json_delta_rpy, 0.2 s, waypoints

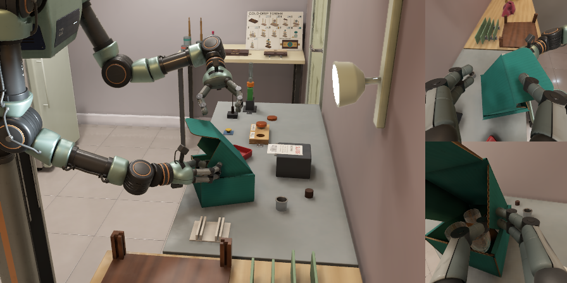R 513 -86 923, 85 50 -15, 49 -87 -9, 0, tips 0 -9 146, 12 7 147, -12 8 147. L 534 29 1062, 8 -83 -55, -99 0 -14, 80, tips 0 49 146, 12 -48 147, -12 -48 147. Base. Camera 495 -1281 1521, 1 92 -40, 100 -1 -1

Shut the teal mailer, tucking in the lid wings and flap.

{"right": {"position": {"x": 0.7, "y": 0.4, "z": 0.0}, "rotation": {"roll": 0.1, "pitch": 0.0, "yaw": 0.1}, "thumb": {"thumb_x": 0.0, "thumb_y": 10.3, "thumb_z": -4.7}, "index": {"index_x": 0.0, "index_y": -4.2, "index_z": -2.0}, "middle": {"middle_x": 0.0, "middle_y": -9.7, "middle_z": -4.1}}, "left": {"position": {"x": -1.5, "y": -4.7, "z": -0.2}, "rotation": {"roll": -0.1, "pitch": 0.1, "yaw": 0.0}, "thumb": {"thumb_x": 0.0, "thumb_y": 0.5, "thumb_z": 0.1}, "index": {"index_x": 0.0, "index_y": -0.3, "index_z": 0.0}, "middle": {"middle_x": 0.0, "middle_y": 0.3, "middle_z": 0.0}}}
